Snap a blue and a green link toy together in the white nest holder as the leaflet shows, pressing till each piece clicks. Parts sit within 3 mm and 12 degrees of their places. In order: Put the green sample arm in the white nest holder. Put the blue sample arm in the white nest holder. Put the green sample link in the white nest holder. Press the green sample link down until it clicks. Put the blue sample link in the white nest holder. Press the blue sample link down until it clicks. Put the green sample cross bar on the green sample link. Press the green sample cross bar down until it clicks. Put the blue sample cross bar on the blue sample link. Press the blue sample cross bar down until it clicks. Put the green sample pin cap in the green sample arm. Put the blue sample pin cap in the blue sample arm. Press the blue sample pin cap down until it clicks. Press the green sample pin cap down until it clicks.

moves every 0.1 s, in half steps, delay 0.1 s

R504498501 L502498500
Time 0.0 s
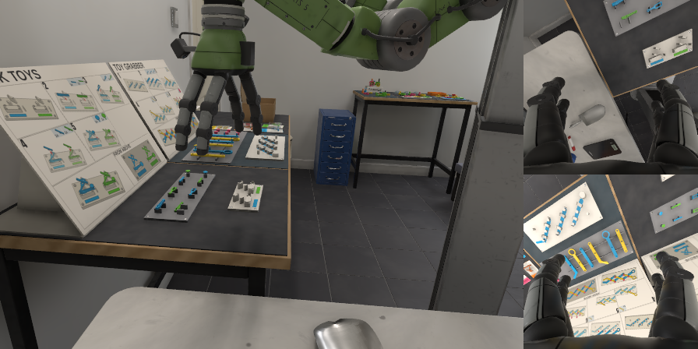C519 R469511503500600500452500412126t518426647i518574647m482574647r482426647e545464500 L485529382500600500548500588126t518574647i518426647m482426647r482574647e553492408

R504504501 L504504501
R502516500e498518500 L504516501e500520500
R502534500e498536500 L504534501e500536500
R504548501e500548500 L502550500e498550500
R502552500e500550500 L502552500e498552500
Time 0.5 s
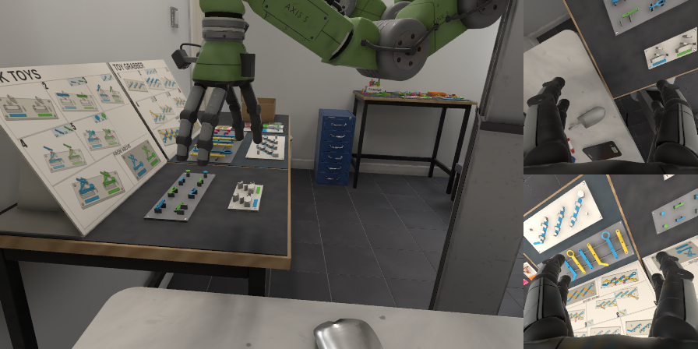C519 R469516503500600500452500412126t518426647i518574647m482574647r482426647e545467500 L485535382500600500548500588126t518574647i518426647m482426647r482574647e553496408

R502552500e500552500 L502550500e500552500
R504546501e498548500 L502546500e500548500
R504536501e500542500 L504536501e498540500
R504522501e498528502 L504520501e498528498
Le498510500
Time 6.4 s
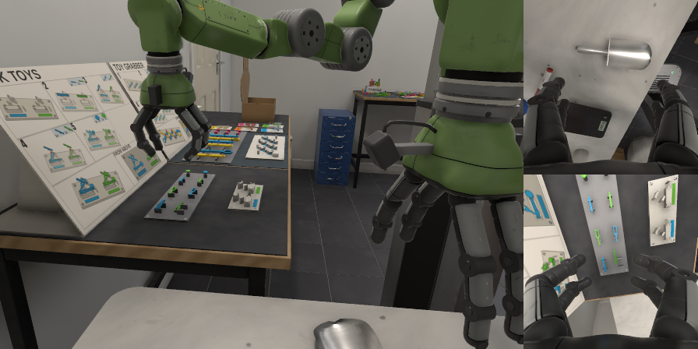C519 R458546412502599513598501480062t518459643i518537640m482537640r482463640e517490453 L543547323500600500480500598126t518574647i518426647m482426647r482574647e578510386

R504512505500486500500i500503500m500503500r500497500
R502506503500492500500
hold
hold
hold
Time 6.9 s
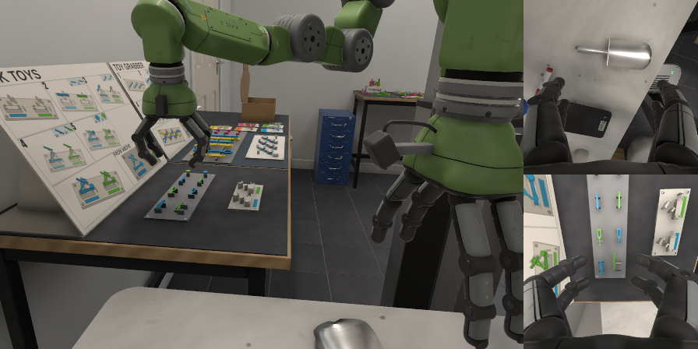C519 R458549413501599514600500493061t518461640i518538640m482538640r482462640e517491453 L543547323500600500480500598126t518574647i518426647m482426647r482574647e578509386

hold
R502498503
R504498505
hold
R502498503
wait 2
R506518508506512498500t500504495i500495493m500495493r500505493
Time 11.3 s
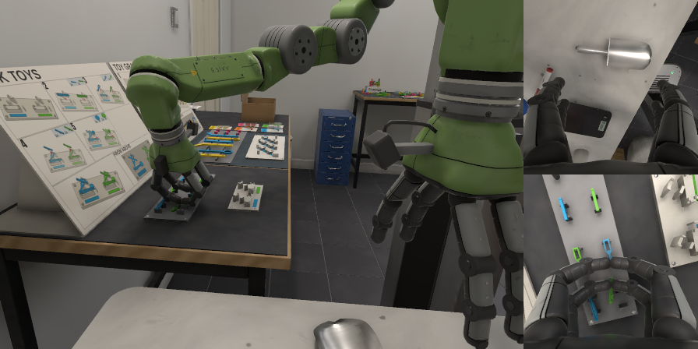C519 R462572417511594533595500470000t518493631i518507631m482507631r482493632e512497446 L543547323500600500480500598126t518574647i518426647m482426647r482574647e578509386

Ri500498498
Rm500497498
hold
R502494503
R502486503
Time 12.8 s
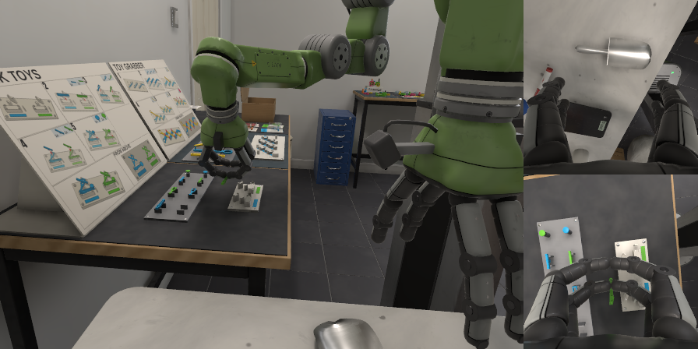C519 R485563435505592540599501485000t518492630i518506630m482507631r482492630e537500464 L543547323500600500480500598126t518574647i518426647m482426647r482574647e578510386

R549510540509490498500
R532510528506494498500
R517510515
R506510505
R502506503502500499500
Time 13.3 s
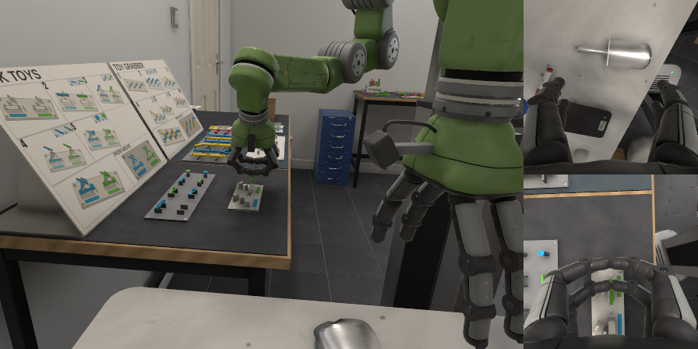C519 R496565444502590545600501493000t518492630i518506630m482507631r482492630e547503473 L543547323500600500480500598126t518574647i518426647m482426647r482574647e578510386

hold
hold
hold
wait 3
R500506500
R498512501502500499500
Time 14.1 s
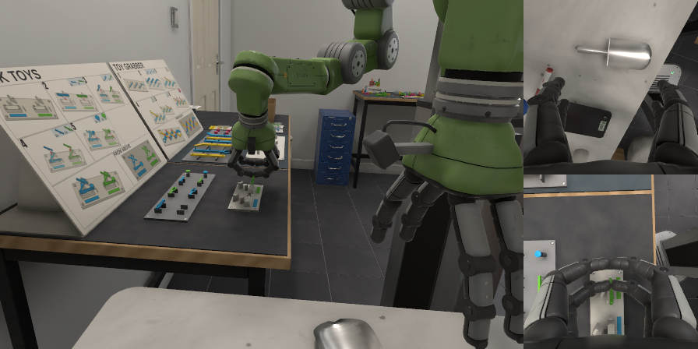C519 R496566444503589545600500493000t518492630i518506630m482507631r482492630e547503473 L543547323500600500481500598126t518574647i518426647m482426647r482574647e578510386

R500512503
R501508502
R502504499
R502502499497500500500
R501504502490500500500
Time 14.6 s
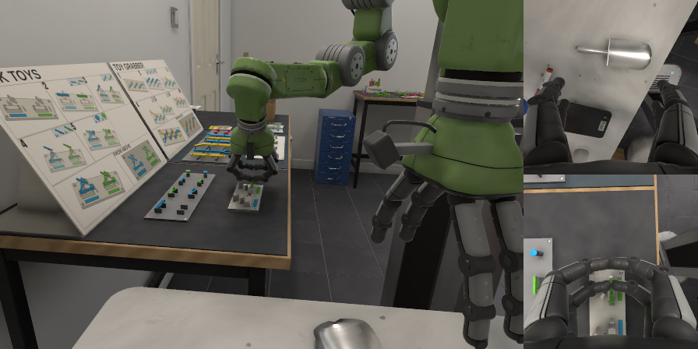C519 R496568444503589546600500493000t518492630i518506630m482507631r482492630e546505472 L543547323500600500481500598126t518574647i518426647m482426647r482574647e578510386

R502506506483500501500
R504504505486500501500
hold
hold
R501500502
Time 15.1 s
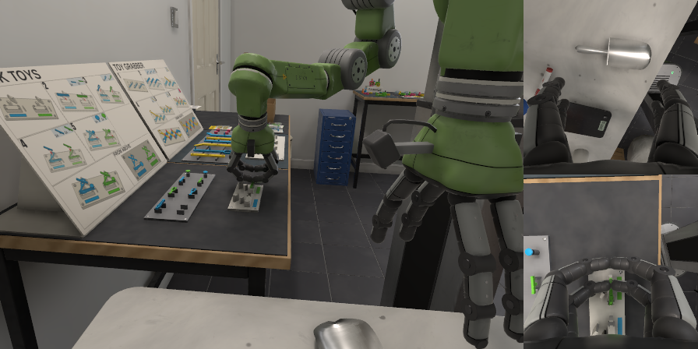C519 R496569444503592538600499493000t518492630i518506630m482507631r482492631e548507475 L543547323500600500480500598126t518574647i518426647m482426647r482574647e578510386

hold
hold
hold
Ri500499499m500498498r500503498
Rt500498500i500503500m500501499r500499499
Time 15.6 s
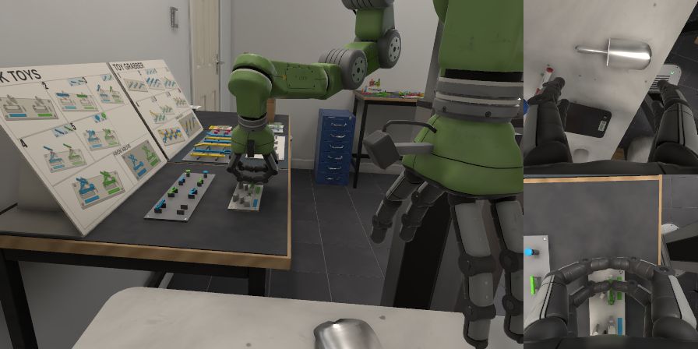C519 R496569444503592538600499493000t518492630i518506630m482507631r482492631e548507475 L543547323500600500480500598126t518574647i518426647m482426647r482574647e578510386

Rt500495501i500507501m500505500r500495500
Rt500494501i500507501m500507501r500494501
Rm500506501r500495501
Rm500503500
Rr500498500
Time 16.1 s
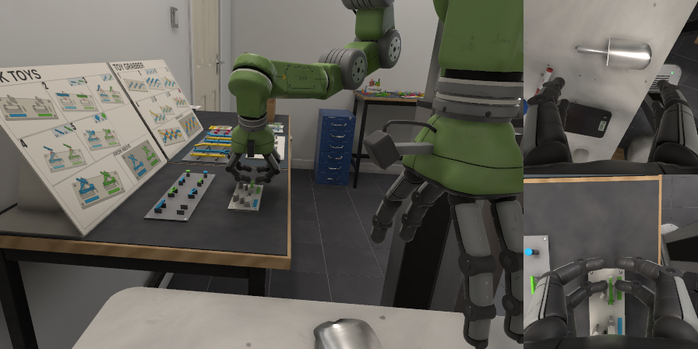C519 R496569444503592538600499493011t518486631i518513631m482514631r482487631e548507475 L543547323500600500480500598126t518574647i518426647m482426647r482574647e578510386

Rr500498500
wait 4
R501502502
R500502500
hold
Rr500498502
hold
hold
R501496502t500499500i500501500m500501500r500497502
R501492502r500496502
R501486502r500497501e500498500
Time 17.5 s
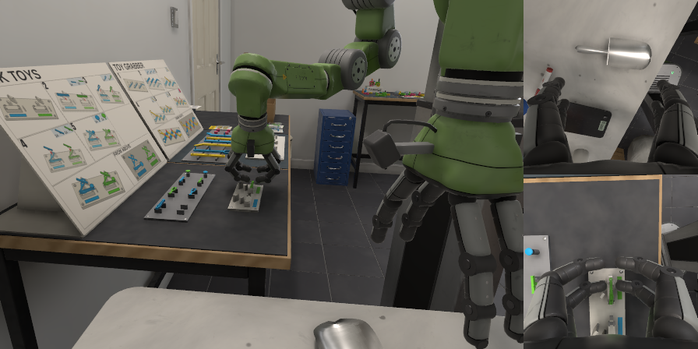C519 R496569444503593538600500493012t518486631i518514631m482514631r482486631e548507475 L543547323500600500481500598126t518574647i518426647m482426647r482574647e578510386

R497480500r500500499e499498498
R479482486496500501500r500502499e483498485
R455486469493500501500
R432490452488500501500
R414490438486500501500
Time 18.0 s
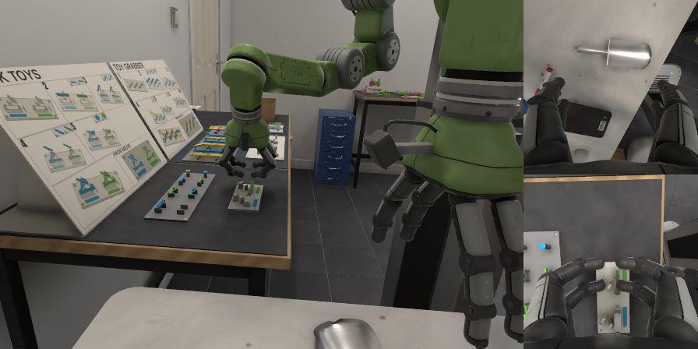C519 R492565441503593536600499493014t518485631i518514631m482515631r482485631e545506472 L543547323500600500480500598126t518574647i518426647m482426647r482574647e578510386

R407492433484500502500
R406492431482500504500
R407496433482500504500
R410498436482500504500
R420500443482500504500
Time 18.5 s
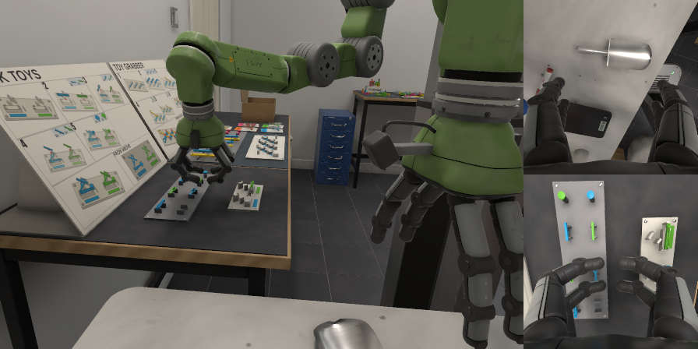C519 R468564424503597525600499493014t518485631i518514631m482515631r482485631e525504458 L543547323500600500481500598126t518574647i518426647m482426647r482574647e578510386

R433500453485500504500
R454502467488500504500
R471502479
R488502491
R496500498497500502500
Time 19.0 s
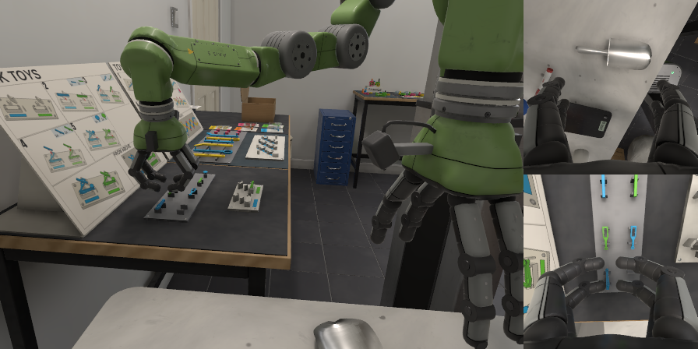C519 R453565412502599516600499493014t518485631i518514631m482515631r482485631e513499450 L543547323500600500481500598126t518574647i518426647m482426647r482574647e578510386

R501500502
hold
hold
hold
hold
R500512503
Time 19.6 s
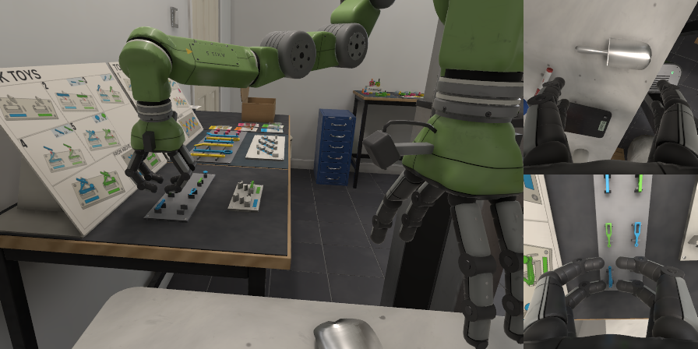C519 R452565412501599514600500493014t518485631i518514631m482515631r482485631e512500450 L543547323500600500480500598126t518574647i518426647m482426647r482574647e578510386

R500524503
R500526503
R501520502
R502514503
R502506503
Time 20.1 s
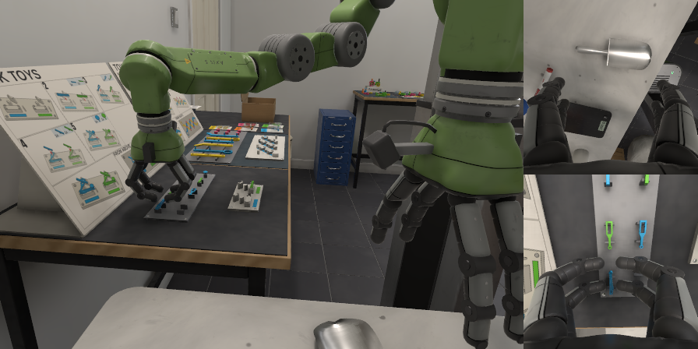C519 R452570412501599515600500493014t518485631i518514631m482515631r482485631e512501450 L543547323500600500481500598126t518574647i518426647m482426647r482574647e578510386

R502502503
hold
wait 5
R501496502
hold
hold
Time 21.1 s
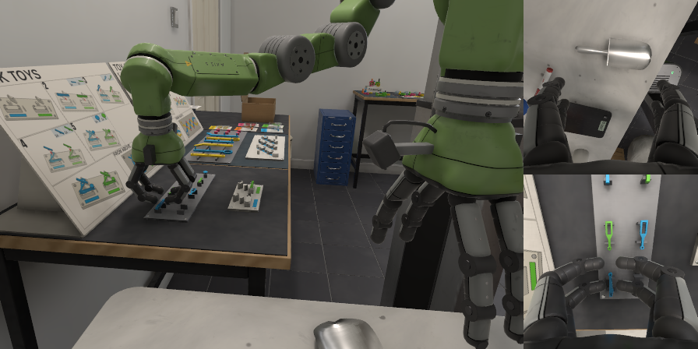C519 R452571412501599514600500493014t518485631i518514631m482515631r482485631e512502450 L543547323500600500481500598126t518574647i518426647m482426647r482574647e578510386

hold
Rt500505500i500494500m500495500r500505500
hold
Rt500505500m500495500r500505500
Rt500504500i500494500m500495500r500505500
Rt500504500i500495500m500495500r500505500
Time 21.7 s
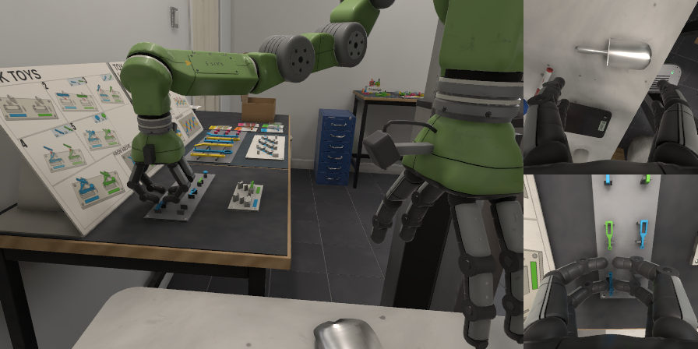C519 R452571412501599514600500493004t518490631i518509631m482510631r482490631e512502450 L543547323500600500481500598126t518574647i518426647m482426647r482574647e578510386

Rt500504500m500495500r500505500
Rt500500499i500498499m500499499r500501499
Rt500501498i500496497m500497497r500504497
R502500503
Rt500501499
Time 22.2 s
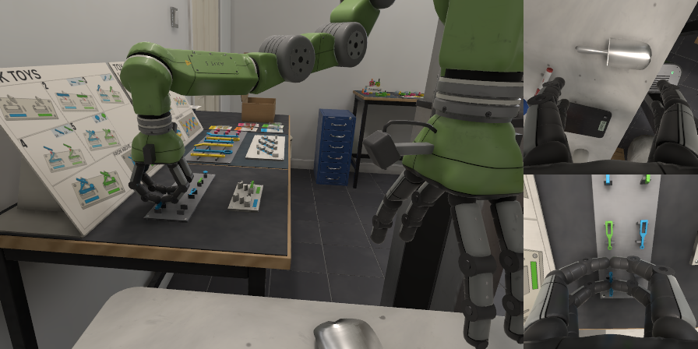C519 R452571412501599514600500493000t518492631i518506631m482508631r482492631e512502450 L543547323500600500481500598126t518574647i518426647m482426647r482574647e578510386

hold
Rm500496498
R501494502
R501488502
R501480502
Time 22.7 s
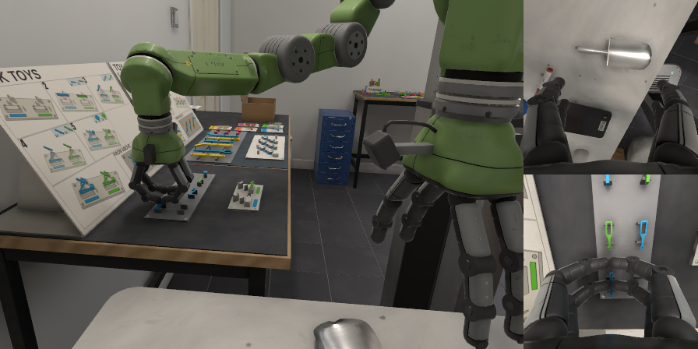C519 R452571412501599514600500493000t518492630i518505630m482508631r482492631e512502450 L543547323500600500481500598126t518574647i518426647m482426647r482574647e578510386

R508474504
R530474509503500500500
R559478517504500499500
R591486528507500499500
R611488532509500498500
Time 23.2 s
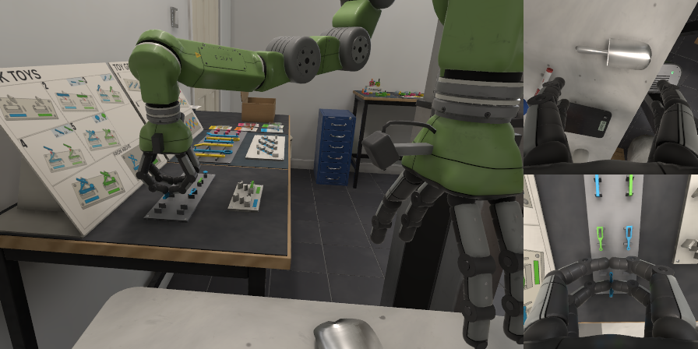C519 R458565413501599516600500493000t518492630i518505630m482508631r482492631e517503453 L542547323500600500481500598126t518574647i518426647m482426647r482574647e578510386

R621494535510500497500
R618498535510500497500
R603506531510502497500
R586508526510502497500
R562510518
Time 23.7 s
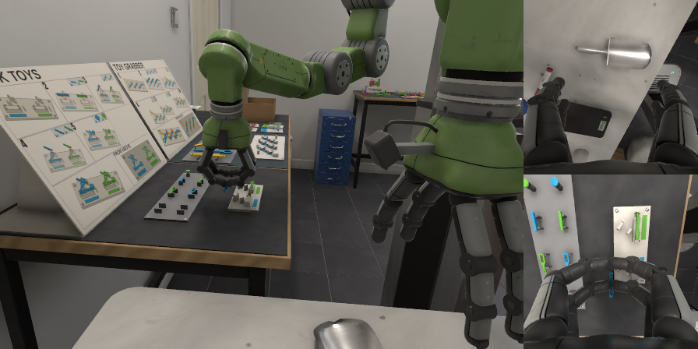C519 R486564421501598522600501493000t518492630i518505630m482508631r482492631e538509463 L543547323500600500480500598126t518574647i518426647m482426647r482574647e578510386

R541510514506500498500
R521510507
R508510504
hold
hold
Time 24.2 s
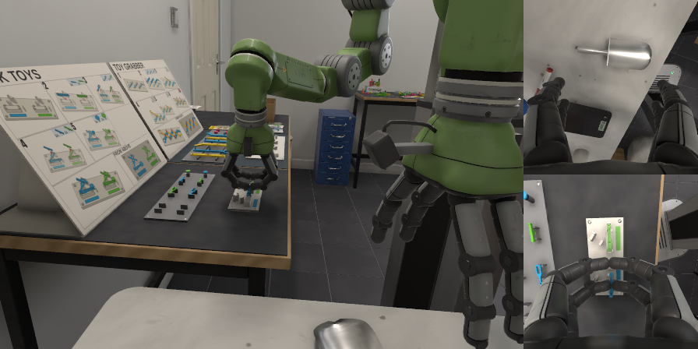C519 R495567424501597526600500493000t518492630i518505630m482508631r482492631e543511467 L543547323500600500481500598126t518574647i518426647m482426647r482574647e578510386

hold
hold
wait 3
R500506503499496498500
R498510504499494498500
R499512506499496498500
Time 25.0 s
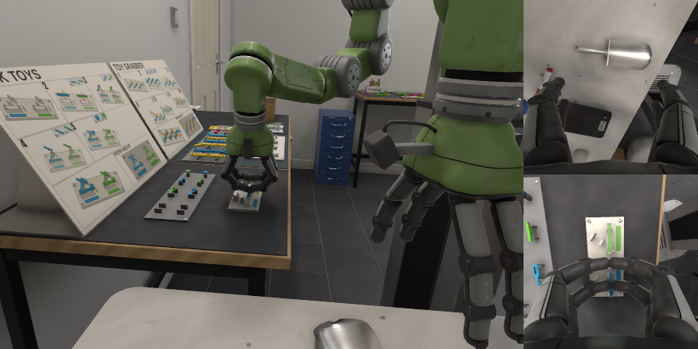C519 R495568424502597526600499494000t518492630i518505630m482508631r482492631e543511467 L543547323500600500481500598126t518574647i518426647m482426647r482574647e578510386

R500508503
R500504500
R502500499498500501500
R503502500490500500500e508502514
R502504503481500502500
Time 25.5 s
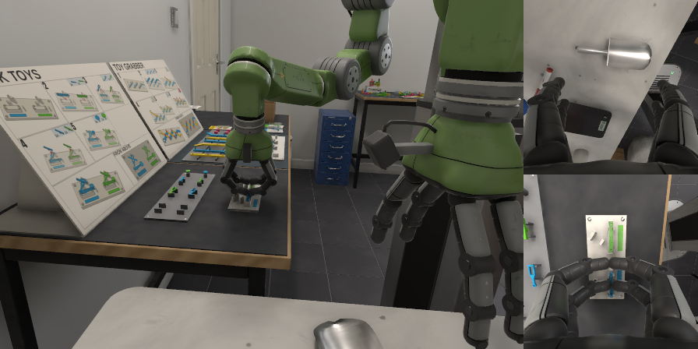C519 R495569424502597525600499495000t518492630i518505630m482508631r482492631e543512467 L543547323500600500481500598126t518574647i518426647m482426647r482574647e578510386

R504504505
hold
R501500502
hold
hold
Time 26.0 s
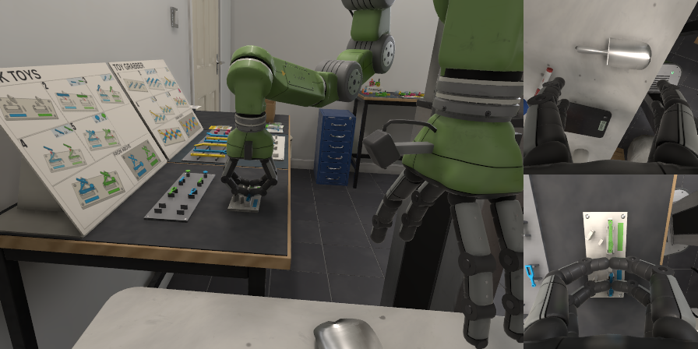C519 R495570424501598517600499495000t518492630i518505630m482508631r482492631e545514470 L543547323500600500480500598126t518574647i518426647m482426647r482574647e578510386

hold
hold
Rt500500499i500500499m500499498r500501498
Rt500496500i500505500m500503500r500497499
Rt500494500i500508500m500506500r500494499
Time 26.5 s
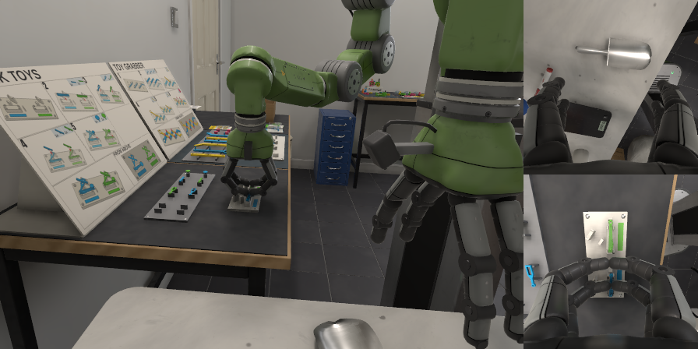C519 R495570424501598518600499495000t518492630i518505630m482508630r482492631e545514470 L543547323500600500481500598126t518574647i518426647m482426647r482574647e578510386

Ri500508501r500494501
hold
hold
Ri500501500
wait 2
R501494502t500498501i500503500m500503500r500497500
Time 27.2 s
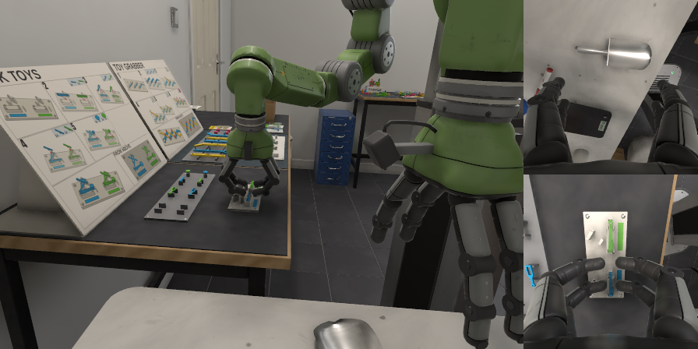C519 R495570424501598518600499495012t518486630i518514631m482514631r482486631e545514470 L543547323500600500481500598126t518574647i518426647m482426647r482574647e578510386

R501490502
R501484502t500498500i500502500
R497480502
R475480507
R446484512
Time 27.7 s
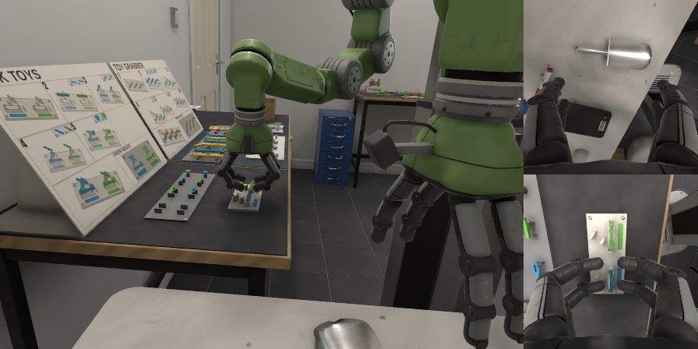C519 R494567424501598517600500495017t518484631i518516631m482517631r482483631e545512470 L543547323500600500481500598126t518574647i518426647m482426647r482574647e578510386

R415486515502502499500
R395488518503502500500
R386492520502502503500
R389496520502502503500
R405498518501502502500
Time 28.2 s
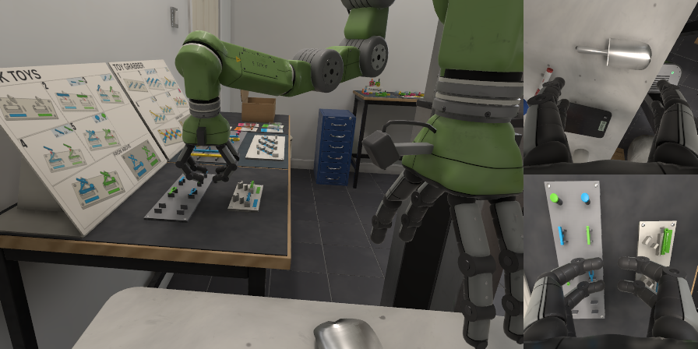C519 R470565428502598519600499494017t518483630i518516631m482517631r482483631e531508464 L542547323500600500481500598126t518574647i518426647m482426647r482574647e578510386

R421498516501502502500
R445500510
R465500507
R484502505
R495500504500500503500
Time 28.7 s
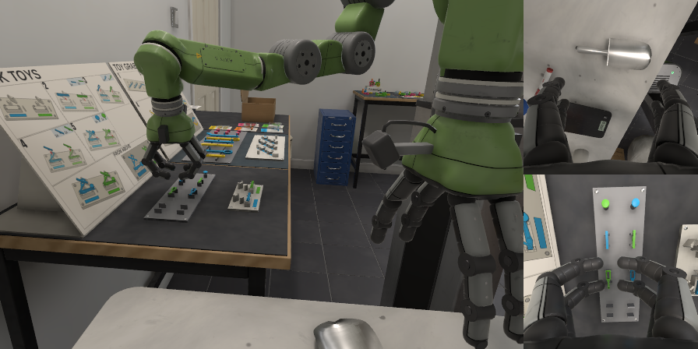C519 R454565431503598521600499492017t518483630i518516631m482517631r482483631e517503460 L543547323500600500481500598126t518574647i518426647m482426647r482574647e578510386

hold
hold
hold
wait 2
R501512502
R501524502
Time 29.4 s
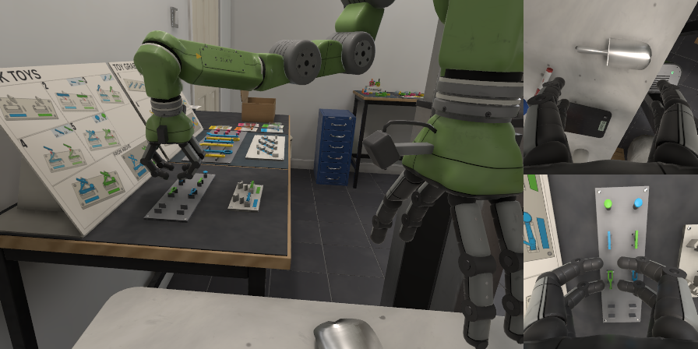C519 R454565431502598521600500492017t518483630i518516631m482517631r482483631e517504460 L543547323500600500480500598126t518574647i518426647m482426647r482574647e578510386

R501526502
R501520502
R501514502
R501508502
hold
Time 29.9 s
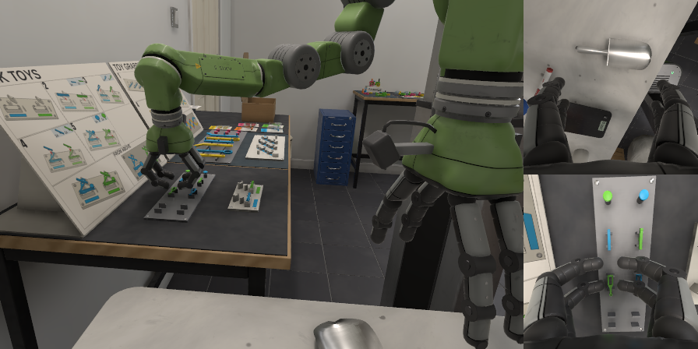C519 R453571431502598521600500492017t518483630i518516631m482517631r482483631e517506460 L543547323500600500481500598126t518574647i518426647m482426647r482574647e578510386

R502502503
hold
hold
Rt500504500i500497500m500497500r500503500
Rt500506500i500495500m500495500r500506500
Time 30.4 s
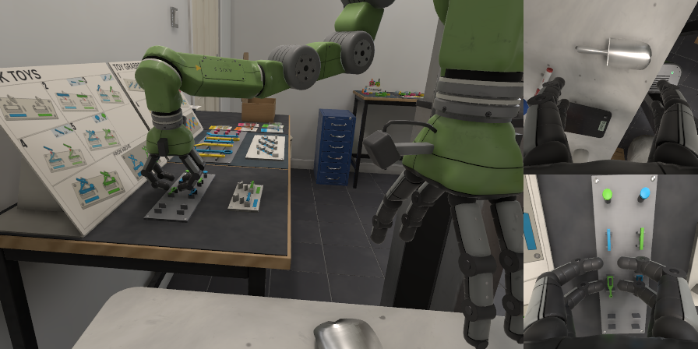C519 R453571431502598521600500492017t518483630i518516631m482517631r482483631e517506460 L543547323500600500481500598126t518574647i518426647m482426647r482574647e578510386

Ri500495500m500495500
Rt500504500i500495500m500495500r500506500
Rt500503500i500495500m500495500r500506500
Rt500503500i500495500m500495500r500506500
Rt500503500i500494500m500499500r500501500
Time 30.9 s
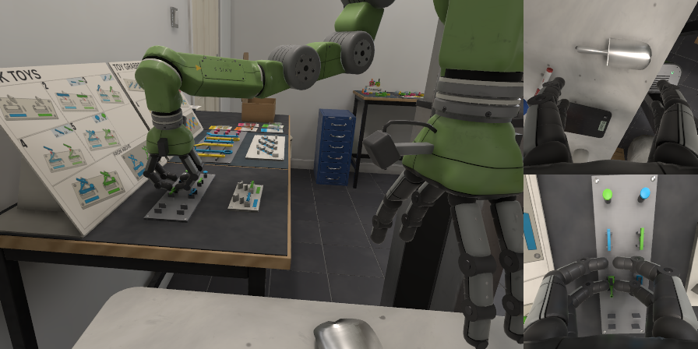C519 R453571431502598521600500492003t518490631i518510631m482510631r482491631e517506460 L543547323500600500481500598126t518574647i518426647m482426647r482574647e578510386

Rt500504500r500500499
Rt500499500i500499499m500497498r500503498
Rt500500498i500497497m500495497r500506497
hold
Rt500503498i500495497m500492496r500509496
Rt500502499i500497498m500494497r500507497
R501498502t500501500i500498499m500495498r500506498
R501494502r500506497
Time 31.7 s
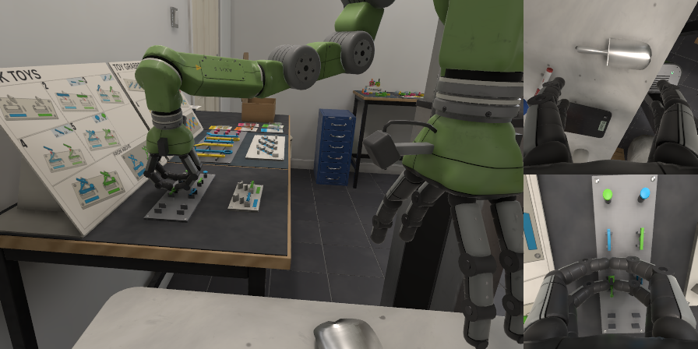C519 R453571431502598520600500492000t518492630i518505630m482510631r482491632e517506460 L543547323500600500481500598126t518574647i518426647m482426647r482574647e578510386

R501488502
R501482502r500505497
R505476504500496500500
R525476509500482500500
R548480516500464500500
